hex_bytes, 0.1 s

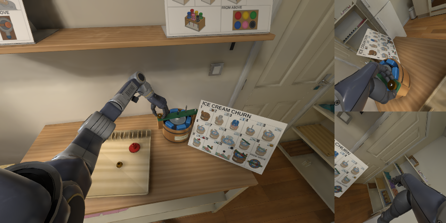R 474 318 118, 39 91 16, 53 -36 77, 96, tips 15 -12 123, 21 106 124, 4 106 125, -13 107 122, -28 104 102. L -45 551 539, 0 100 1, -97 0 24, 27, tips 13 -25 124, 24 -67 126, 6 -67 125, -10 -42 56, -22 -41 51. Base. Camera 1598, 0 69 72, 100 0 0

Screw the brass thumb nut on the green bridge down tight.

800800800800800800000800800800800800800800800800800800800800800800804803803800800800A4C80780C8008008008008007EF80080680682080980681C800800800
